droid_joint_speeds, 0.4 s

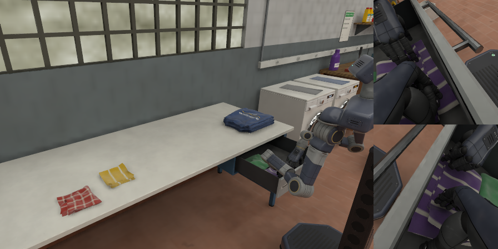R joints 68 29 -103 100 47 -75 -50, 339 -93 654, -1 -20 -98, 8 98 -20, 84, tips 15 -3 125, 21 95 125, 4 96 125, -12 96 122, -27 97 106. L joints 68 22 -91 88 62 -86 -65, 310 85 640, -26 -1 -97, 0 100 -1, 0, tips 21 -44 80, 17 -47 124, 6 -43 75, -10 -40 66, -22 -39 59. Torso joints 490. Base. Camera -355 1397 1611, 72 -57 -40, -62 -79 0

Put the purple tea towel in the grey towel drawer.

[0.06, 0.02, -0.03, 0.01, 0.03, 0.00, -0.03, 0.14, 0.000, 0.000, 0.000, -0.002, 0.004, 0.000, 0.000, -0.003, 0.002, 0.000, 0.000, 0.000, 0.000, 0.000, 0.000, 0.00, 0.00, 0.00, 0.00, 0.00, 0.00, 0.00, 1.00, 0.000, 0.000, 0.000, 0.000, -0.003, 0.000, 0.000, 0.000, 0.000, 0.000, 0.000, 0.000, 0.000, 0.000, 0.000, 0.000, 0.000, 0.000, 0.000]
